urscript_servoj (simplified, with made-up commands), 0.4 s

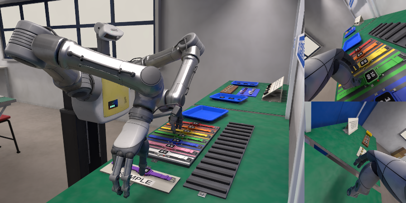R joints 116 84 -124 95 -99 88 -63, 554 -513 109, 0 0 -100, 0 -100 0, 77, tips 11 4 134, 26 98 136, 7 98 136, -11 43 71. L joints 115 21 -111 103 -69 97 0, 428 60 32, 0 17 -98, -1 -98 -17, 29, tips 15 -28 134, 26 -73 135, 7 -73 135, -11 -44 71. Torso joints 571. Base. Camera 851 -956 444, -47 85 -24, 88 48 -1
right: servoj([2.0284, 1.4582, -2.1702, 1.6658, -1.7203, 1.5356, -1.0935])
right: rq_move(65)
right: set_thumb([0.011, 0.004, 0.134])
right: set_index([0.026, 0.098, 0.136])
right: set_middle([0.007, 0.098, 0.136])
right: set_ring([-0.011, 0.043, 0.071])
left: servoj([2.0011, 0.3638, -1.9349, 1.7956, -1.2011, 1.6937, 0.0005])
left: rq_move(184)
left: set_thumb([0.015, -0.028, 0.134])
left: set_index([0.026, -0.073, 0.135])
left: set_middle([0.007, -0.073, 0.135])
left: set_ring([-0.011, -0.044, 0.071])
set_torso([0.571])
set_base([0.000, 0.000, 0.0000])

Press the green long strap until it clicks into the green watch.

right: rq_move(64)
right: set_thumb([0.012, 0.005, 0.134])
right: set_ring([-0.011, 0.044, 0.071])
left: servoj([1.9930, 0.3588, -1.9395, 1.7905, -1.2088, 1.6890, 0.0016])
set_base([0.000, 0.000, -0.0001])
